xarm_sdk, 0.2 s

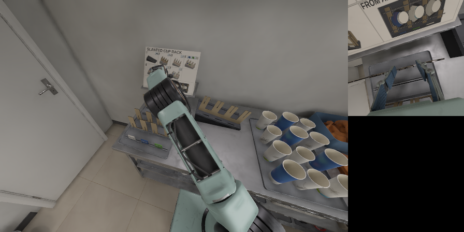R 642 404 1020, 37 -1 -93, -3 -100 0, 66. Base. Head 17 47. Camera -3 159 1570, 65 20 -73, 29 -96 0
arm.set_servo_cartesian([642.1, 404.4, 1019.7, -179.8, -21.8, -1.9])
arm.set_gripper_position(408)
base.move(0.0, 0.0, 0.0)
head.move(17.0, 46.9)

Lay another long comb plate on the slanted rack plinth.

arm.set_servo_cartesian([642.1, 404.4, 1004.7, -179.5, -21.9, -2.0])
base.move(-0.2, 0.1, 0.0)
